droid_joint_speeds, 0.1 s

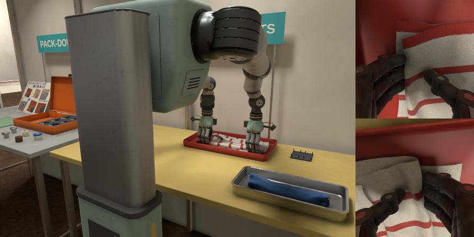R joints 78 -3 -121 25 -63 20 -54, 681 -122 823, 2 0 -100, -100 -2 -2, 24, tips 0 -22 145, 23 20 147, 0 20 147, -23 20 147. L joints 82 7 -120 48 -62 13 -43, 644 126 823, 0 1 -100, 100 1 0, 25, tips 0 22 145, 23 -20 146, 0 -20 146, -23 -20 146. Torso joints 808. Base. Camera -531 -471 1281, 81 54 -24, 55 -84 -2

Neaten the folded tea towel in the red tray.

[-0.03, -0.10, -0.16, -0.19, 0.04, 0.18, 0.00, 0.89, 0.000, 0.013, 0.000, 0.000, -0.014, 0.000, 0.000, -0.015, 0.001, 0.000, -0.014, 0.001, 0.00, -0.03, -0.01, -0.05, -0.01, 0.03, -0.01, 0.86, 0.000, -0.011, 0.000, 0.000, 0.012, 0.000, 0.000, 0.012, 0.000, 0.000, 0.000, 0.000, 0.000, 0.000, 0.000, 0.00]
